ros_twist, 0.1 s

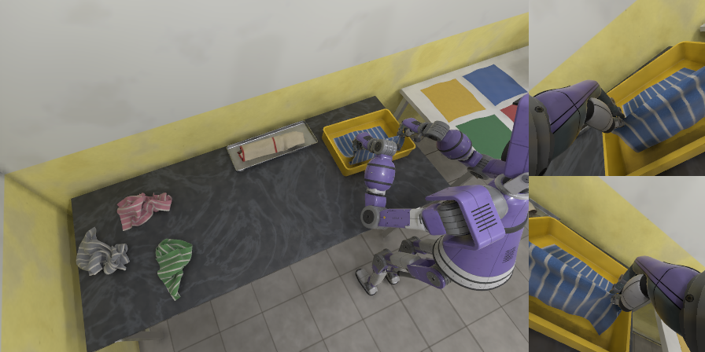R 521 -97 148, 14 -1 -99, 99 -5 14, 0, tips 15 43 123, 22 52 126, 4 51 125, -13 47 121. L 533 133 149, 15 -1 -99, -99 5 -15, 0, tips 17 -42 124, 23 -54 127, 7 -51 126, -13 -47 122. Base. Camera -30 881 1308, 45 -19 -87, -39 -92 0

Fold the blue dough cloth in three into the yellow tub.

right_twist: {linear: {x: -0.005, y: 0.001, z: -0.004}, angular: {x: 0.00, y: 0.00, z: 0.00}}
right_gripper: {position: 0.000}
right_thumb: {thumb_x: 0.000, thumb_y: 0.000, thumb_z: 0.000}
right_index: {index_x: 0.000, index_y: 0.000, index_z: 0.000}
right_middle: {middle_x: 0.000, middle_y: 0.000, middle_z: 0.000}
right_ring: {ring_x: 0.000, ring_y: 0.000, ring_z: 0.000}
left_twist: {linear: {x: 0.000, y: 0.000, z: 0.000}, angular: {x: 0.00, y: 0.00, z: 0.00}}
left_gripper: {position: 0.000}
left_thumb: {thumb_x: 0.000, thumb_y: 0.000, thumb_z: 0.000}
left_index: {index_x: 0.000, index_y: 0.000, index_z: 0.000}
left_middle: {middle_x: 0.000, middle_y: 0.000, middle_z: 0.000}
left_ring: {ring_x: 0.000, ring_y: 0.000, ring_z: 0.000}
cmd_vel: {linear: {x: 0.000, y: 0.000}, angular: {z: 0.00}}
